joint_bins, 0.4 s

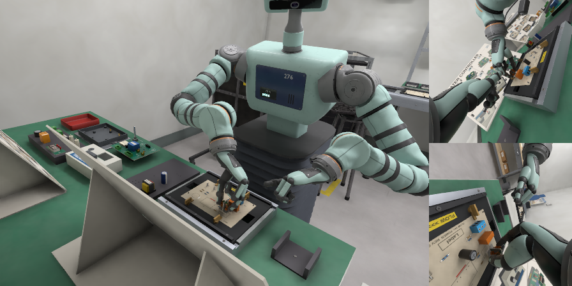R joints 75 14 -50 80 69 -71 -11, 568 134 60, 47 0 -88, -1 100 0, 9, tips 13 24 105, 13 56 105, 6 37 56. L joints 14 48 -3 133 55 -68 29, 491 245 66, 42 -5 -91, -80 45 -39, 0, tips 54 -81 67, 19 -43 63, 4 -43 66. Torso joints 176. Camera 972 413 448, -70 -56 -43, -65 76 7

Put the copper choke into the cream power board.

123 129 129 131 125 134 125 0 128 128 128 128 128 128 128 128 128 128 128 128 128 128 128 128 0 128 128 128 128 128 128 128 128 128 128
